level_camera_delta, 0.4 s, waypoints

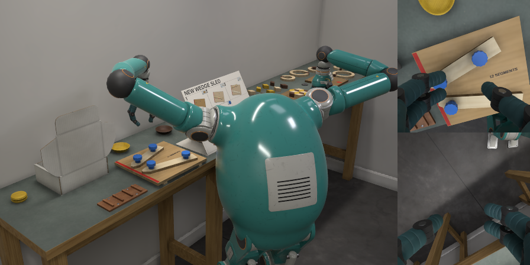R 544 697 1913, 0 100 0, -96 0 -28, 49, tips 0 -34 146, 12 32 147, -12 32 147. L -227 681 1697, 1 100 0, 89 0 45, 42, tips 0 30 145, 12 -29 147, -12 -29 147. Base. Camera 865, 0 40 92, 100 0 0

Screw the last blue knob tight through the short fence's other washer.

done
